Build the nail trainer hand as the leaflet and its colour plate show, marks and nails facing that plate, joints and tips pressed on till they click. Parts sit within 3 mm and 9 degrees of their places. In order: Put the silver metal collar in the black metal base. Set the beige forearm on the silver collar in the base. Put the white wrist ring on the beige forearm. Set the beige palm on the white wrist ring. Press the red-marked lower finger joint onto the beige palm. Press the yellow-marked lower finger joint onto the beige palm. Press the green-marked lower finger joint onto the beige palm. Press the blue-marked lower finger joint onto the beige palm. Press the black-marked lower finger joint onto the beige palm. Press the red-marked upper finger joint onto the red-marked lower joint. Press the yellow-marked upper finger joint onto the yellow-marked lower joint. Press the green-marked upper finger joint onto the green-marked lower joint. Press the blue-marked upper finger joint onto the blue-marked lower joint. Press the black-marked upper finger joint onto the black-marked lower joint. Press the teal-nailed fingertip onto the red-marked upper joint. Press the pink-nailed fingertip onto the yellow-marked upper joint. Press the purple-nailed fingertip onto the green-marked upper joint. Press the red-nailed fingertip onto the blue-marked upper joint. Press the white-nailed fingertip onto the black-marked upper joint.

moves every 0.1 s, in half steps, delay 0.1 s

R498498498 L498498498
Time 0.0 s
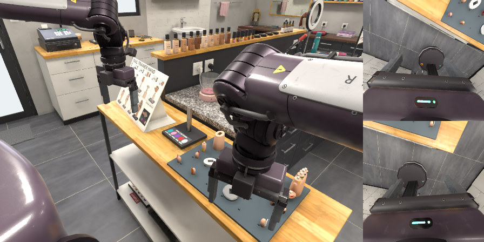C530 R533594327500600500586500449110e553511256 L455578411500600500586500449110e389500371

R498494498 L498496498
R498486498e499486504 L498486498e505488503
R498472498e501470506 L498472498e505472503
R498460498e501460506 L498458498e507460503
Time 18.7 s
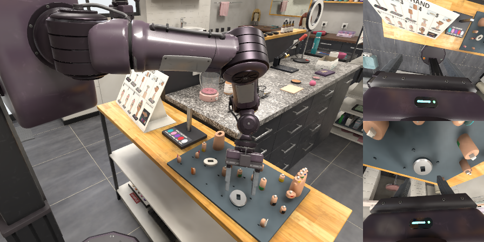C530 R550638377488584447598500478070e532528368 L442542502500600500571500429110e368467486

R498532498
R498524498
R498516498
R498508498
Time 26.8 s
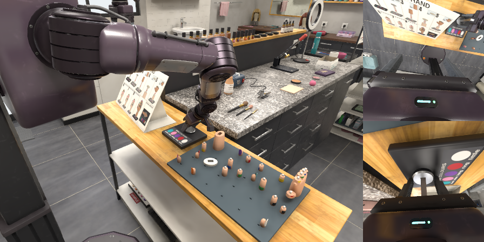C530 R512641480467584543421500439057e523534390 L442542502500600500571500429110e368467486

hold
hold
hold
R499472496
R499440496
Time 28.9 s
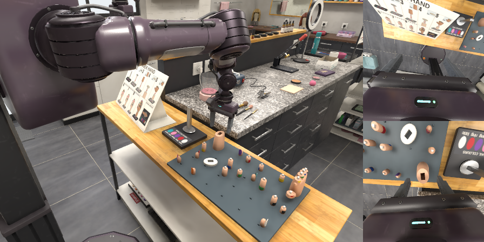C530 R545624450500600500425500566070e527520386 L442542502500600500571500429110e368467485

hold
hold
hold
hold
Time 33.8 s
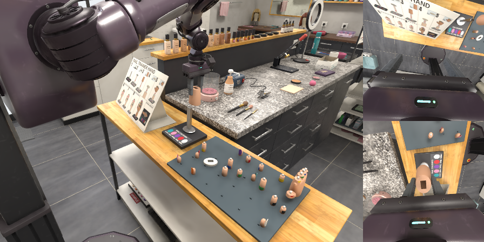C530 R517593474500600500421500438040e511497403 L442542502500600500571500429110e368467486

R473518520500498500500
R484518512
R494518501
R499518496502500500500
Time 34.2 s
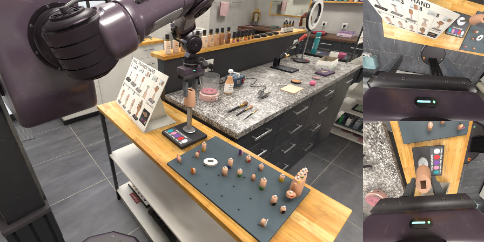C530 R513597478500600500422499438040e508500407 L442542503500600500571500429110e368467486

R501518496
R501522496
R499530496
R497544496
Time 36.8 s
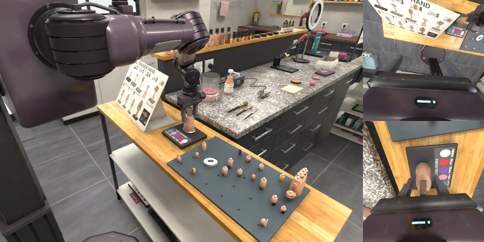C530 R513624478500600500422500438056e508520410 L442542503500600500571500429110e368467486

R507408474500526500500
R515434454500548500500
R523484432498574500500
R528522419498590502500
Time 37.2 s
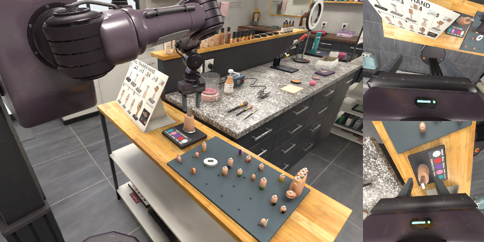C530 R516611469501600500405501469056e518513400 L441542502500600500571500429110e368467486

R530534418500594502500
R528534419500594500500
R526532419500594500500
R526532419500594500500
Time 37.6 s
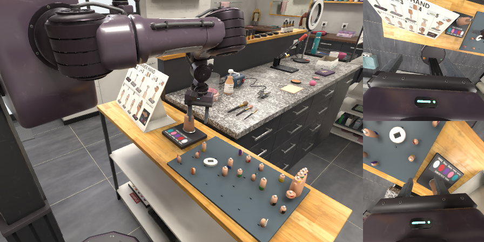C530 R523619452500600501408500540056e528520383 L442542502500600500571500429110e368467486

R528532419500594500500e525528432
R528532419498592500500e518524431
R526530421498590500500e513524436
R524528430500584500500
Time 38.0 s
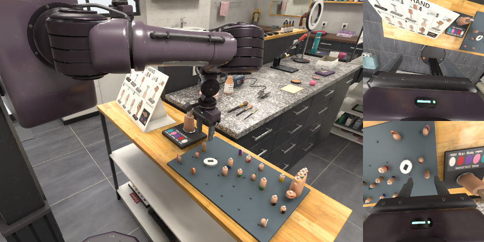C530 R529626435500600500456500590056e533526367 L442542502500600500571500429110e368466486

R522524438500572500500
R516518452500556500500
R510512467500538500500
R504506481500522500500
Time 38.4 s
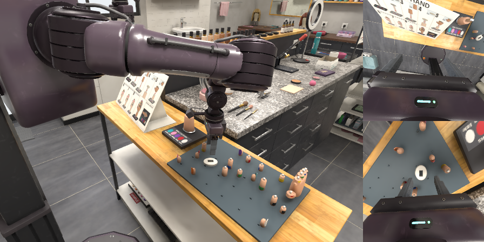C530 R533630424500600500499500600056e533529357 L442542502500600500571500429110e368466486

hold
hold
hold
hold
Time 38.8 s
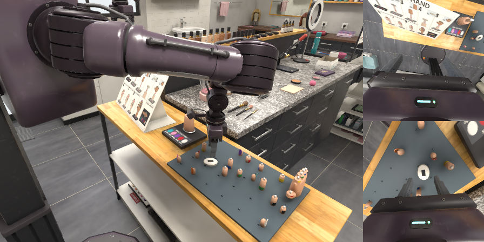C530 R533631423500600500503500600056e533530356 L442542502500600500571500429110e368466486

R500516498
R500534498500498500500
R498542498
R498540500
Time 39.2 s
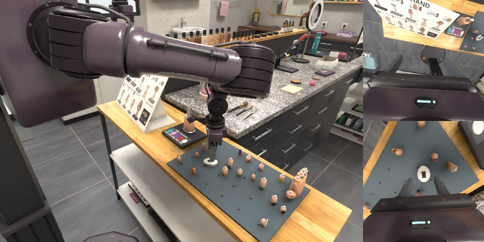C530 R533637423500600500502500600056e533532358 L442542502500600500571500429110e368466486

R498536498
R500530498
R498524498
R498516498
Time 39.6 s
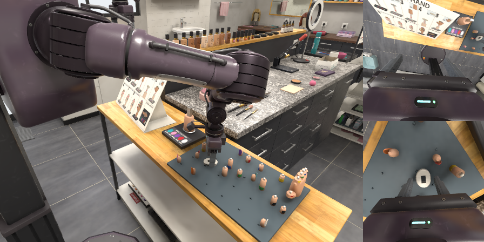C530 R533644423500600500502500600056e532536359 L442542502500600500571500429110e368466486

R498508498
R500502498
hold
hold
R498498498500500500460
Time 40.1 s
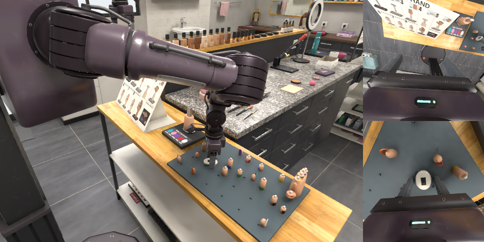C530 R533646423500600500502500600056e532537360 L442542502500600500571500429110e368466486

R498498498500500500460
R498498498500500498460
hold
R500498498500500500460
R500498498500500500490
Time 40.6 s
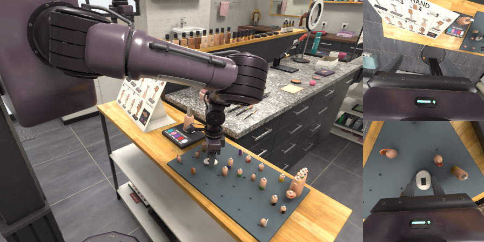C530 R533645423500600500502500600041e532537360 L442542502500600500571500429110e368466486

R500480500500500500490
R498446500500500500490e507472496
R492414512500508500500e509458496
R484396530500522500500
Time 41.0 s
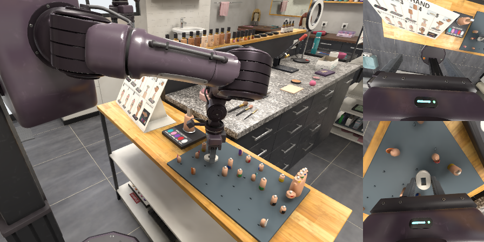C530 R533635424500600500504500600041e533531358 L442542502500600500571500429110e368467486

R473398557500540500500
R462416582500556500500e494464577
R459428596498564500500e484446601
R458432601498566500500e475434607
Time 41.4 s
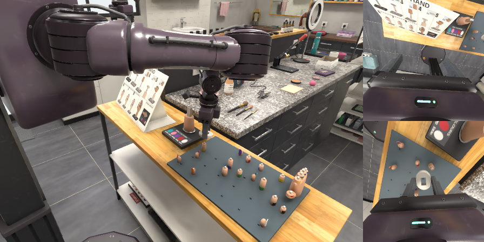C530 R526616440500600500542500591041e532522371 L442542502500600500571500429110e368467486

R460438590500560500500e467436595
R466446572500552500500e465448577
R475458554502542500500e468462560
R482470539502528500500e474474542
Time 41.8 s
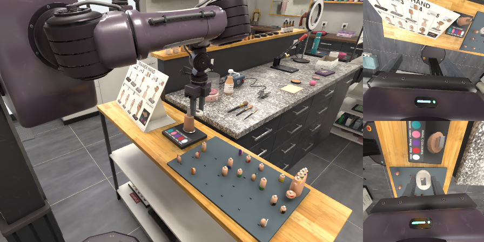C530 R519604458500600500574500567041e525510388 L442542503500600500571500429110e368467486

R490484520500516502500
R495492507500508502500
R500498500
hold
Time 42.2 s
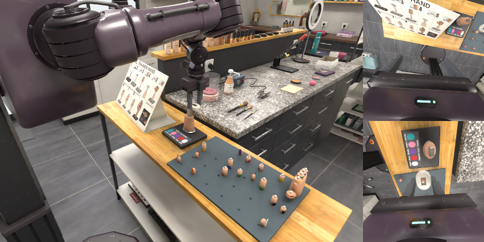C530 R517602461500600500579500561041e523508391 L442542502500600500571500429110e368467486

hold
hold
R493502518
R488508539
R484512552
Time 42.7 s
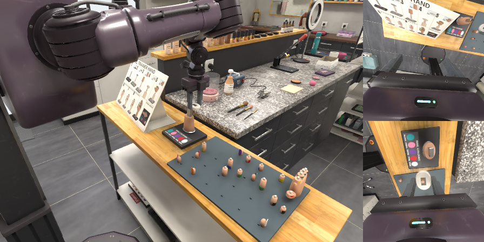C530 R517603464499600500579500561041e521510395 L442542502500600500571500429110e368467486

R485512554
R486512548
R489512535
R492514520
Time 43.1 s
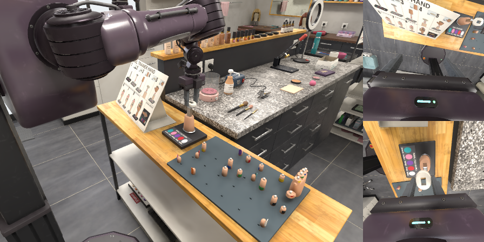C530 R514606476499600500579501562041e513513406 L442543503500600500571500429110e368467486

R497518507
R500520498
R501518496
R499518496
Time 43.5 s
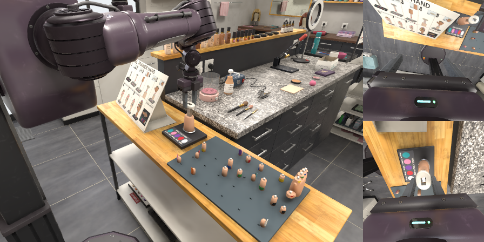C530 R513610478500600500579500562041e511516407 L442542502500600500571500429110e368467486

R499524496
R499530496
R499532496
R499528496
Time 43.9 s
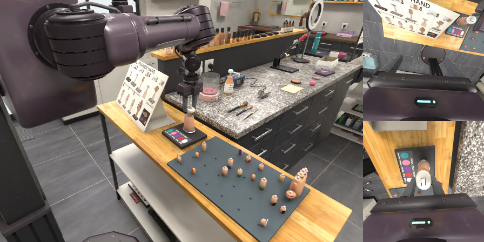C530 R513616478500600500579500561041e510520408 L442542502500600500571500429110e368467486

R499524496
R499518496
R499512496
R499504496
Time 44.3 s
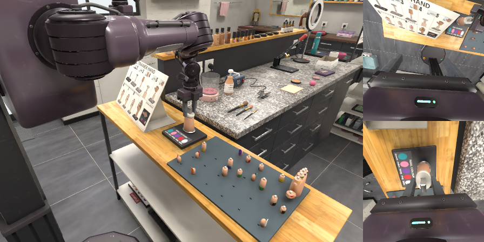C530 R513621478500600500579500561041e510523409 L442542502500600500571500429110e368467486

R499502496
hold
hold
R499498496
hold
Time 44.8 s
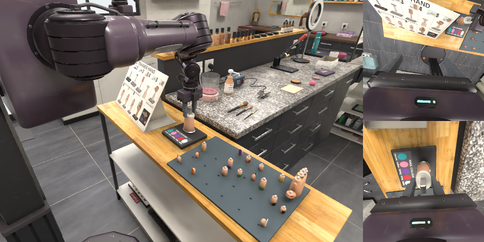C530 R513621478500600500579500561041e509523409 L442542502500600500571500429110e368467486

hold
hold
R499498496500500500515
hold
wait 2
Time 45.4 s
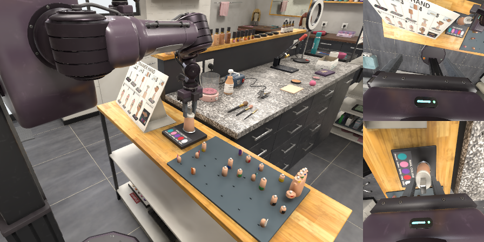C530 R513621478500600500579500561041e509523409 L442542502500600500571500429110e368467486

hold
hold
R501486496
R504454491502496500500
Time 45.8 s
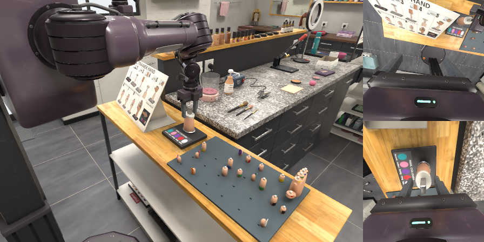C530 R513621478500600500579500562056e510522409 L442542502500600500571500429110e368467486

R519432476502484500500
R550438447500458500500
R573458421498438500500
R587480410500428500500
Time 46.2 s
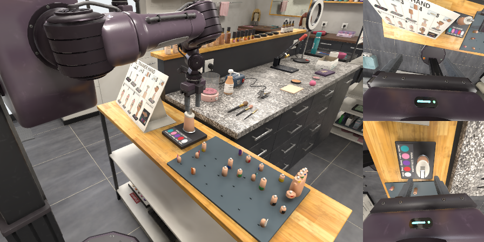C530 R521609471500600500563500577056e519512398 L441542503500600500571500429110e368467486

R586496413500428500500e537466435
R576500423500436500500
R559498439500448500500
R542498455500462500500e514500470
